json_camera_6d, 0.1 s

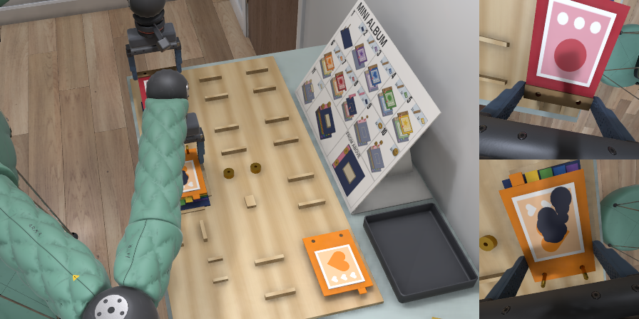R -142 5 1408, 2 69 72, -97 18 -15, 99. L -207 -223 1559, 2 69 72, -97 18 -15, 100. Camera 1065, -2 -69 -72
{"right": {"position": [-0.142, 0.005, 1.408], "rotation": [0.232, 0.701, -0.674, -0.973, 0.178, -0.149], "gripper": 0.099}, "left": {"position": [-0.207, -0.223, 1.559], "rotation": [0.234, 0.700, -0.674, -0.972, 0.182, -0.149], "gripper": 0.100}}

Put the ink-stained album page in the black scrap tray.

{"right": {"position": [-0.142, 0.002, 1.405], "rotation": [0.232, 0.701, -0.675, -0.973, 0.178, -0.149], "gripper": 0.089}, "left": {"position": [-0.207, -0.223, 1.559], "rotation": [0.234, 0.700, -0.675, -0.972, 0.182, -0.149], "gripper": 0.090}}
